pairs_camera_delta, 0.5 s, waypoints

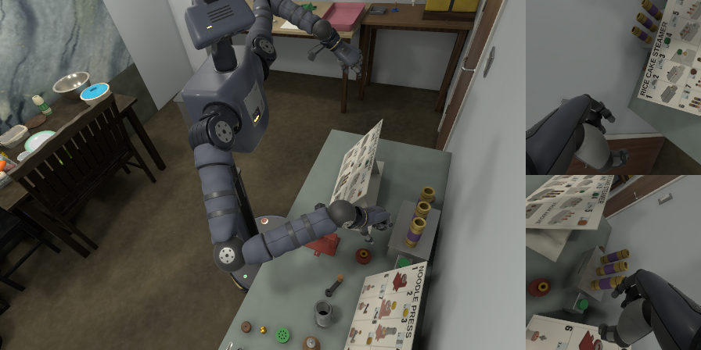R 351 180 937, 45 76 47, 65 -64 42, 31, tips 15 15 124, 15 78 125, 7 44 74, -10 40 66, -21 39 59. L 374 -424 1267, 45 35 82, -65 -50 58, 32, tips 15 -15 124, 15 -79 126, 6 -43 74, -10 -41 66, -22 -39 59. Base. Camera 1963, -15 -65 -74

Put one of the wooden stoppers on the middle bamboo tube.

R: position x=-147 y=+85 z=+6 rotation rx=+4.9 ry=+21.2 rz=+24.8 grip=+1 thumb thumb_x=+0 thumb_y=+0 thumb_z=+0 index index_x=+0 index_y=+0 index_z=+0 middle middle_x=+0 middle_y=+0 middle_z=+0 ring ring_x=+0 ring_y=+0 ring_z=-1 little little_x=+1 little_y=+0 little_z=-1 | L: position x=+0 y=+0 z=+0 rotation rx=+0.0 ry=+0.0 rz=+0.0 grip=-1 thumb thumb_x=+0 thumb_y=+0 thumb_z=+0 index index_x=+0 index_y=+0 index_z=+0 middle middle_x=+0 middle_y=+0 middle_z=+0 ring ring_x=+0 ring_y=+0 ring_z=+0 little little_x=+0 little_y=+0 little_z=+0
